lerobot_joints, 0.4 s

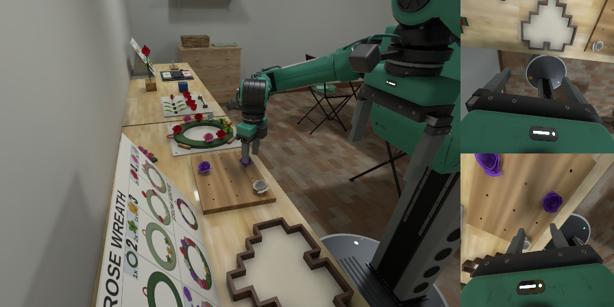R joints 61 45 -66 118 73 -102 114, 494 -190 100, 1 0 -100, -73 -69 0, 54. L joints 106 52 -80 128 -68 101 -100, 409 199 326, 0 0 -100, 0 -100 0, 110. Torso joints 578. Camera 715 477 520, -19 -84 -51, -98 22 1
{"right_j1.pos": 60.7, "right_j2.pos": 44.6, "right_j3.pos": -65.7, "right_j4.pos": 118.5, "right_j5.pos": 72.6, "right_j6.pos": -102.0, "right_j7.pos": 114.1, "right_grip.pos": 49, "left_j1.pos": 106.3, "left_j2.pos": 51.6, "left_j3.pos": -79.7, "left_j4.pos": 128.1, "left_j5.pos": -67.6, "left_j6.pos": 101.5, "left_j7.pos": -100.3, "left_grip.pos": 100, "t1.pos": 577.8}

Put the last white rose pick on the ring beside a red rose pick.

{"right_j1.pos": 65.1, "right_j2.pos": 34.2, "right_j3.pos": -72.1, "right_j4.pos": 116.6, "right_j5.pos": 72.6, "right_j6.pos": -101.7, "right_j7.pos": 128.9, "right_grip.pos": 49, "left_j1.pos": 106.3, "left_j2.pos": 51.5, "left_j3.pos": -79.7, "left_j4.pos": 128.1, "left_j5.pos": -67.5, "left_j6.pos": 101.5, "left_j7.pos": -100.2, "left_grip.pos": 100, "t1.pos": 577.2}
